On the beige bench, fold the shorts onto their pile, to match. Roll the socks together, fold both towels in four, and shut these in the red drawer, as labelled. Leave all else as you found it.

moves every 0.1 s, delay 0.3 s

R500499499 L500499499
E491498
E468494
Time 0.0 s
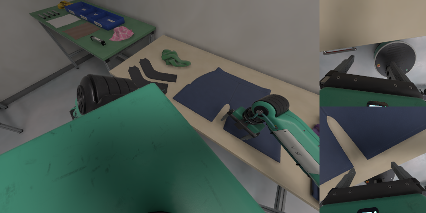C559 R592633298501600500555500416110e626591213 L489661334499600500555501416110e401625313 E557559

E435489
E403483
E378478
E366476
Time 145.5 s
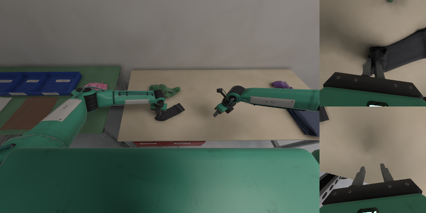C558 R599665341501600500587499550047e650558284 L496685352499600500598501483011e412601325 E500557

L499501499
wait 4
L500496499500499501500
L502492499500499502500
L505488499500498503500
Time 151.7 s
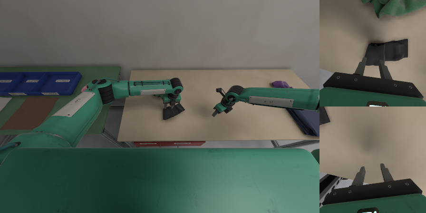C558 R597665341500600500588500547047e649558284 L512666356489599499598511514042e432594331 E500557

R454499507500505500500 L456499490500503497504e455495490
R452499507501504500500 L456499490500503497500e455495487
R449500508501504500500 L457499490500504497500e456495485
R448501508500505501500 L459499491500504497500e459494484
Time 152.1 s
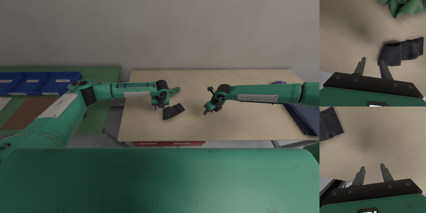C558 R581666344500600500591500541047e643559295 L495666351493600500599506509046e413594328 E500557

R450500507500505501500 L463499492500504497503
R454500506500504500500 L467500493500504497500
R457501505500504500500e467506526 L471500494
R459501505500504500500e468506523 L476499495
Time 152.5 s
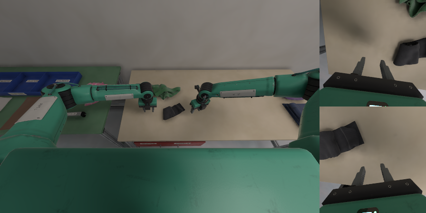C558 R560666348500600500594500534047e631562309 L477666348498600501600502503049e393592321 E500557

R461501505501504500500e469507520 L478499495
R461502504501504500500e469509518 L480500495
R462502504500504500500e468508517 L481500496
R461502504500503501500 L483499496
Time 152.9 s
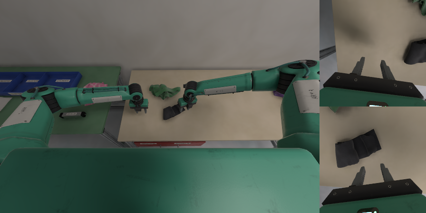C558 R541667351500600500596500528047e617565320 L465666345501600501600499500049e381590314 E500557

R466502503500503501500 L487499497
R475502502 L491499498
R486501501501501500500 L496499499
R495500499 L499499499
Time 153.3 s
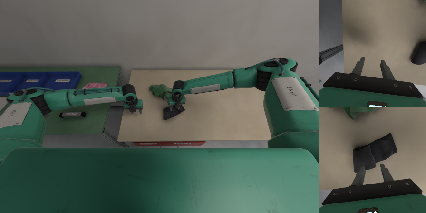C558 R524668353500600500597500523047e604568328 L457666344500600501600500500049e374588310 E500557

R500499499
hold
hold
hold
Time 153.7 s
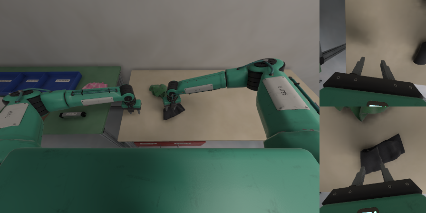C558 R518669354500600500598500521047e597570330 L455666344500600501600500500049e372587308 E500557

hold
L502499499
hold
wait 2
R492501498500501498503
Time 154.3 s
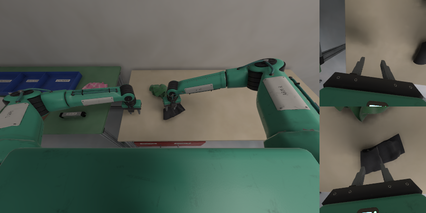C558 R518669354500600501598500521047e597570330 L455666344500600501600500500049e372587308 E500557

R484504497500501496500
R480507497501501494500 L500500500
R479510497502502492500
R484513497502502492500
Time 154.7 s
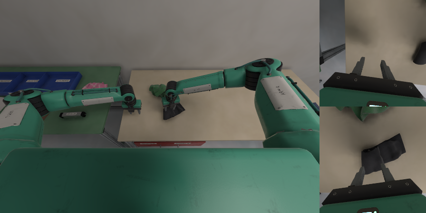C558 R516669354502600500598498520050e595570331 L455666344500600501600500500049e372587308 E500557

R490515497501502492500
R498517499501501492503
R504518500502501493500
R506516499501500495500
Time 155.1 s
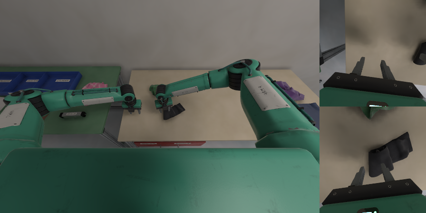C558 R509674353512599502598488518050e582574334 L455666344500600501600500500049e373588308 E500557

R507512499501500497500
R505505500501500498500
hold
hold
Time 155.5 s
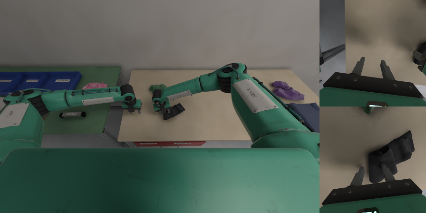C558 R510682353523597503596477517053e574578335 L455666344500600501600500500049e373588308 E500557

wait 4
R502500499
hold
hold
R500499499
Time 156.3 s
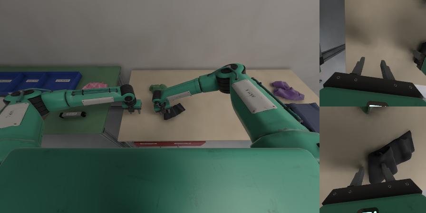C558 R510683353524597504596475516053e573579335 L455666344500600501600500500049e373588308 E500557

hold
R501500499
R502502499
R502502499
R501502499
hold
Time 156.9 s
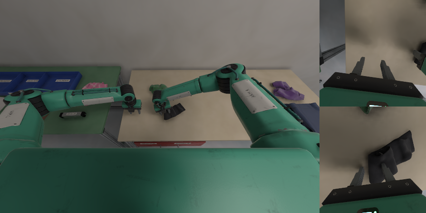C558 R510683353524597504596475516053e573579335 L455666344500600501600500500049e373588308 E500557

R501501499
hold
hold
hold
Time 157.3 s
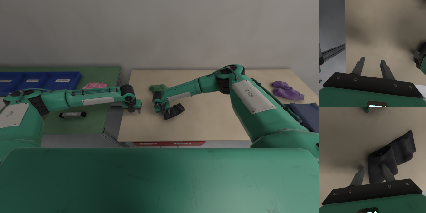C558 R511684353524597504596475516053e573580334 L455666344500600501600500500049e373588308 E500557

hold
hold
R502501499
hold
hold
R501501500
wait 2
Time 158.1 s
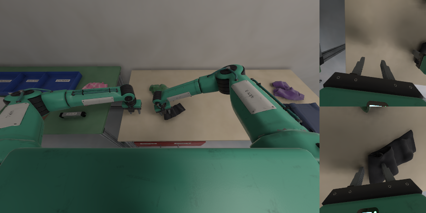C558 R511685353524597504596475516053e573580334 L455666344500600501600500500049e373588309 E500557

hold
R502500499500500501492
hold
R503500500500500500487
R503500499
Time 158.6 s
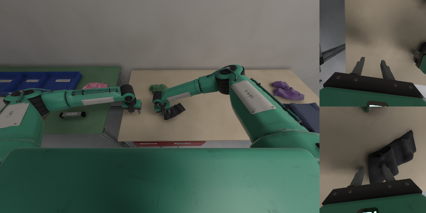C558 R511685353524597504596475516053e573580334 L455666344500600501600500500049e373588309 E500557

R503500499500500501492
hold
R503501499500500501493
R503501500
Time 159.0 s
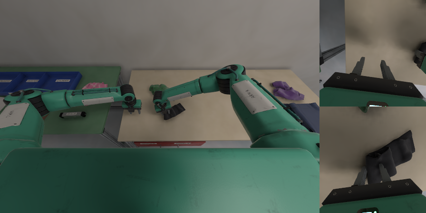C558 R512685353524597504595475516031e574580334 L455666344500600501600500500049e373588309 E500557

R503501500500500500500
R502501499
R502501499500500500490
R502501499500500500490
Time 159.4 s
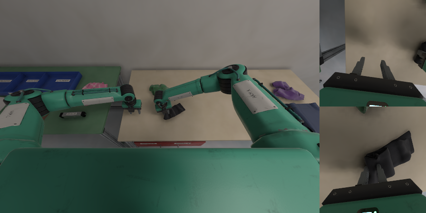C558 R512684354524597504596476516024e575579334 L455666344500600501600500500049e373588309 E500557

R501502499500500501492
R501502499500500501492
R501501499500500500492
hold
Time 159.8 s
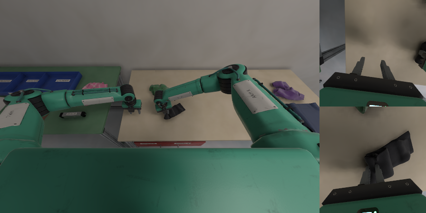C558 R513684354524597504596476516015e575579335 L455666344500600501600500500049e373588309 E500557

hold
hold
R501502498500500501495
R501502499500500501495
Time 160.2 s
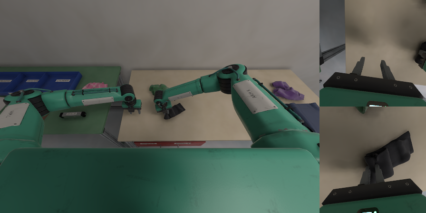C558 R513684354524597504596475516011e575579335 L455666344500600501600500500049e373588309 E500557

hold
hold
hold
R501501498
hold
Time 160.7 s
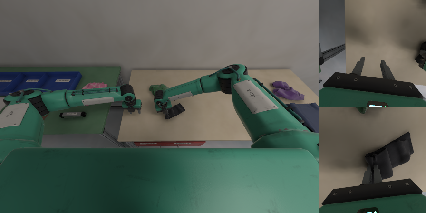C558 R513684354524597504596476516008e575579334 L455666344500600501600500500049e373588309 E500557

hold
R502496499499499503500
R503492499499499506500
R505488501498499509500
R507484502498498511500
R508484502498499512500
R510486502498499512500
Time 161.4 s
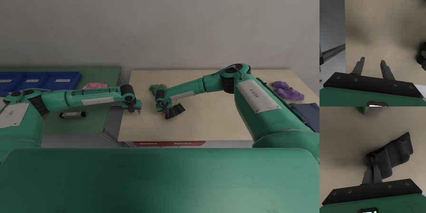C558 R513683354520598503596480517007e578578334 L455666344500600501600500500049e373588308 E500557

R512487503497499512500
R513488504497499512500
R514491505498499512500
R515493506498499512500
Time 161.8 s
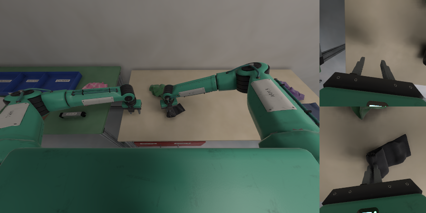C558 R516676355503600501598497520007e592575331 L455666344500600501600500500049e373588308 E500557

R515496505497499511500
R515499505497499511500
R515501506498499511500
R516503507498499511500
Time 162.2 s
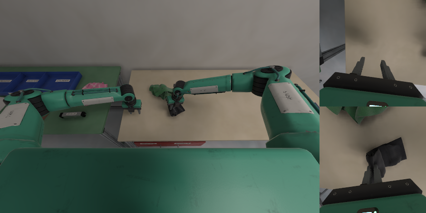C558 R522672357485599497596516521007e606575326 L455666344500600501600500500049e373588308 E500557

R516503506497499512500
R515504505497499512500
R514505505498499510500
R513506505498499509500
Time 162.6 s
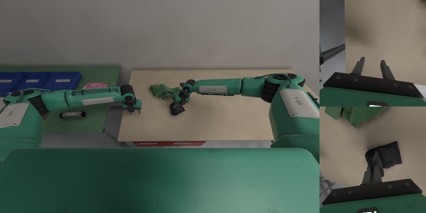C558 R529673360469595492592532522007e615579319 L455666344500600501600500500049e373588308 E500557

R513508506498500508500
R512509505498500508500
R509508503499500507500
R506506502499501505500
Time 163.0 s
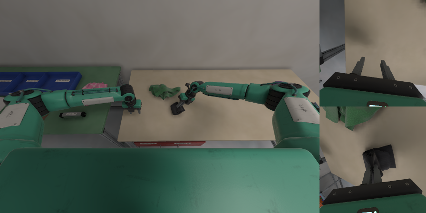C558 R535675363454588488585547522007e621585313 L455666344500600501600500500049e372588309 E500557

hold
R500500499
hold
hold
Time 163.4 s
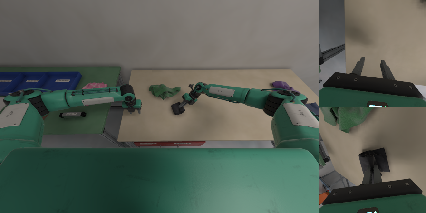C558 R539679365446583486581556520007e622590309 L455666344500600501600500500049e372588308 E500557

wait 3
R499499499
hold
hold
R501499500501500498522
R502500501502501497500
R502500500501501498500
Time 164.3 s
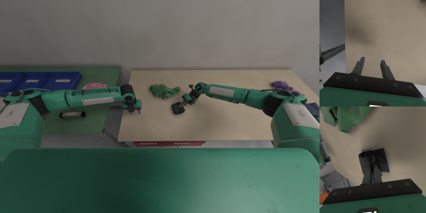C558 R539679365446583486581556520007e622590309 L455666344500600501600500500049e372588309 E500557

R501499499
hold
hold
hold
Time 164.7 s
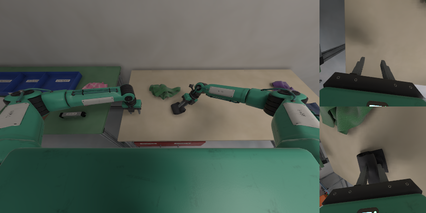C558 R540680366448585488582553520029e622589310 L455666344500600501600500500049e373588309 E500557

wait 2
R508496501501502496503
R516491503502503492507
R515485503502504489500
R510482500502505486505
R506480498502506484500
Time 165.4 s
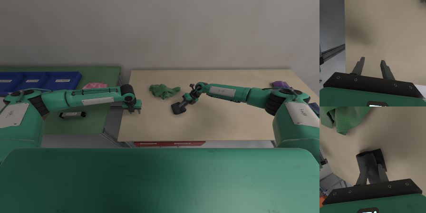C558 R543679366452587489585549519036e623588310 L455666344500600501600500500049e373588308 E500557

R503479495502506484505
R502481492502507484500
R501483489502508485506
R497485485501510486500
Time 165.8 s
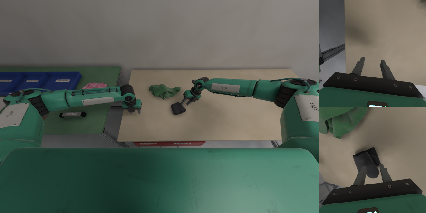C558 R547671367470595495595530512046e625578312 L455666344500600501600500500049e372588308 E500557

R495487482500511487503
R495490484499509490500
R495493488499507494500
R498497493500504497500
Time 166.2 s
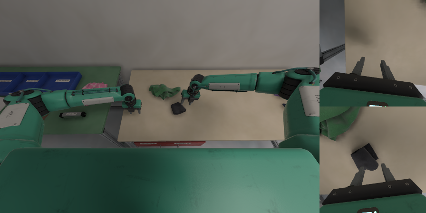C558 R546664362492600500600508499055e622569316 L455666344500600501600500500049e372588309 E500557

hold
hold
R500499499
hold
